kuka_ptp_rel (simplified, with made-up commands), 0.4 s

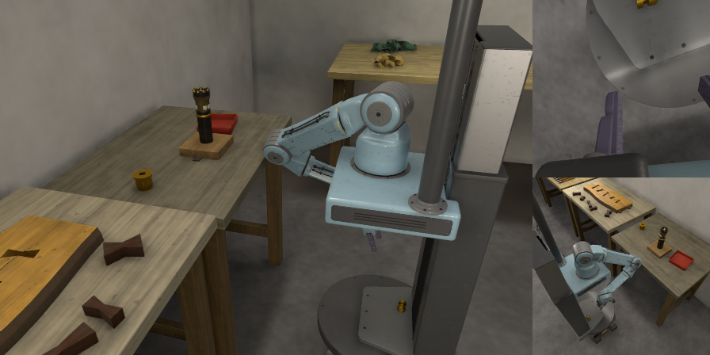R joints 18 116 -25 131 135 62 -3, 35 -137 500, -31 6 -95, 17 99 0, 66. Torso joints 519. Base. Camera 68 1087 1419, 26 -83 -49, -96 -28 -3

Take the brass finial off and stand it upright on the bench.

PTP_REL {A1 15.08, A2 1.97, A3 5.46, A4 -0.56, A5 14.53, A6 -2.89, A7 -22.28}
